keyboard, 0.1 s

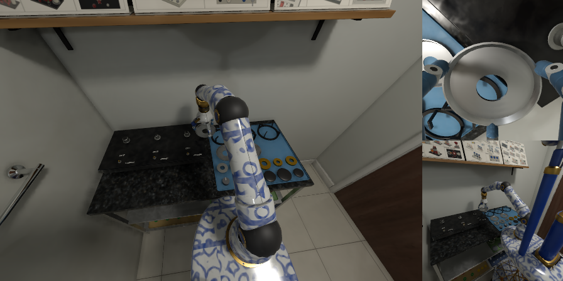R -35 615 615, 2 100 1, -39 0 92, 117, tips 0 -68 147, 57 33 147, -58 33 147. Base. Camera 757, 0 76 65, 100 0 0

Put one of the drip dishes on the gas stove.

> a27 r2 w1 x15
